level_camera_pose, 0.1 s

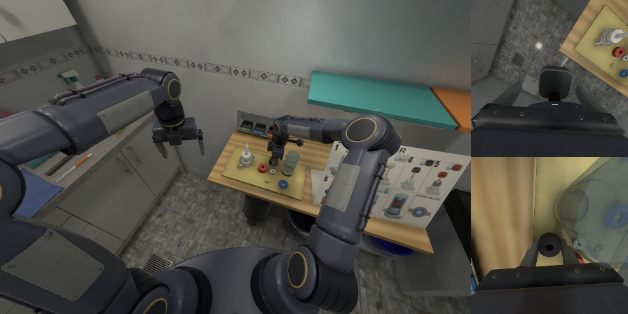R 193 648 526, 0 100 0, -14 0 -99, 43. L -169 406 363, 0 100 0, 99 0 12, 110. Base. Camera 679, 0 76 65, 100 0 0
R548662382500600500486500401043 L458602341500600500599500512110 B500500500

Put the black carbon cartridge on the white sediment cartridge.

R548656382500600500486500401033
